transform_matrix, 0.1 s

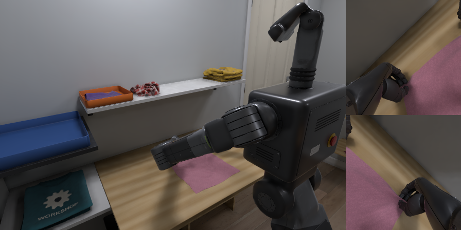R 584 -144 794, 2 0 -100, 99 13 2, 4, tips 16 40 122, 21 58 124, 4 60 125, -13 56 122, -28 58 109. L 589 121 793, 3 -1 -100, -99 14 -3, 6, tips 16 -38 122, 21 -58 124, 4 -60 124, -13 -57 122, -28 -59 109. Base. Camera -305 628 1493, 81 -47 -35, -52 -85 -5
right matrix: -0.134 0.991 0.019 0.584 0.991 0.134 0.003 -0.144 0.001 0.019 -1.000 0.794; gripper: 0.004; thumb: 0.016 0.040 0.122; index: 0.021 0.058 0.124; middle: 0.004 0.060 0.125; ring: -0.013 0.056 0.122; little: -0.028 0.058 0.109
left matrix: -0.143 -0.989 0.027 0.589 -0.990 0.143 -0.008 0.121 0.004 -0.028 -1.000 0.793; gripper: 0.006; thumb: 0.016 -0.038 0.122; index: 0.021 -0.058 0.124; middle: 0.004 -0.060 0.124; ring: -0.013 -0.057 0.122; little: -0.028 -0.059 0.109
base: 0.000 0.000 0.000

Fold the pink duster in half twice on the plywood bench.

right matrix: -0.134 0.991 0.020 0.583 0.991 0.134 0.001 -0.145 -0.001 0.020 -1.000 0.790; gripper: 0.008; thumb: 0.016 0.037 0.124; index: 0.021 0.059 0.124; middle: 0.004 0.060 0.124; ring: -0.013 0.055 0.122
left matrix: -0.143 -0.989 0.028 0.587 -0.990 0.143 -0.006 0.122 0.002 -0.028 -1.000 0.790; gripper: 0.010; thumb: 0.016 -0.037 0.123; index: 0.021 -0.059 0.125; ring: -0.013 -0.056 0.122; little: -0.028 -0.058 0.109
